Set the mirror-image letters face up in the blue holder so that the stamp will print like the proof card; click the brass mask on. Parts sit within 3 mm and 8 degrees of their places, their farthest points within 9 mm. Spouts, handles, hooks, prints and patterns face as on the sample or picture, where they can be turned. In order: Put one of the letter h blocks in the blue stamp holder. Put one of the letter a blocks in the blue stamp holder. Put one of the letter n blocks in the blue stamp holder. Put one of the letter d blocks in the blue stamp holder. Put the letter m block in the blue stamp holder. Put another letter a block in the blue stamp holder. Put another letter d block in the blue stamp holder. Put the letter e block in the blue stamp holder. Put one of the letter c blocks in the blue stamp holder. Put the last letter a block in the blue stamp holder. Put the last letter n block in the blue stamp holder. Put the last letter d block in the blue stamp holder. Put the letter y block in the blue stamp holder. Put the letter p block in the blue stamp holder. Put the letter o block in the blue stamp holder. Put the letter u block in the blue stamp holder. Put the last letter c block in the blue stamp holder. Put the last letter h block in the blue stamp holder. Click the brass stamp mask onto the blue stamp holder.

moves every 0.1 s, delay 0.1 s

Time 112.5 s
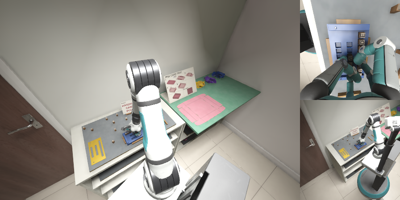C542 R471698369482598501538506592032t500528600i525492609m512512646r484522608l485494647e497545326

Rm503506501
R501495500500499500500m500508502
R503486500500498500500m496509503
R500479504502490499500m492505502
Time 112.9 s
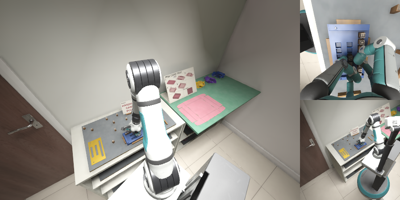C542 R471698369482598501538506592034t500528600i525492609m514514645r484522608l485494647e497545325

R492478513505475497500m496499501l499500500
R482483521506463495500m499495500
R475490527506457494500m502495499l499501500
R471495530506454494500l499501500
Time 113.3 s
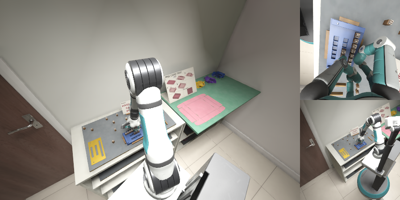C542 R467690374485599501506500600034t500528600i525492609m509518648r484522608l484494647e497542321

R470498531506454495500
R470499530505454495500l499500500
R471499530504453494500
R470499530503453494500
